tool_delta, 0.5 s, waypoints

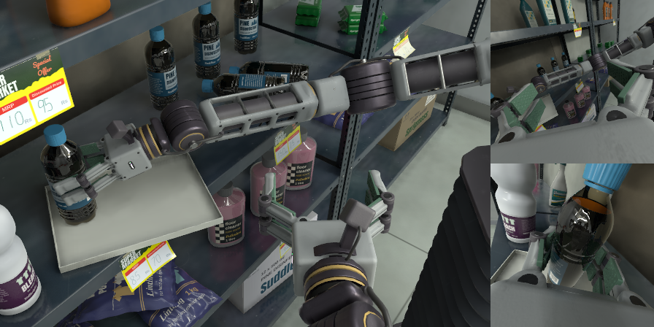R -318 598 652, -90 26 -34, -35 0 94, 60. L 96 422 446, 3 7 100, 100 -6 -2, 112. Camera 698, 0 65 76, 100 0 0

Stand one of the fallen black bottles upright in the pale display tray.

R500499499500500500532 L501501500500500500500
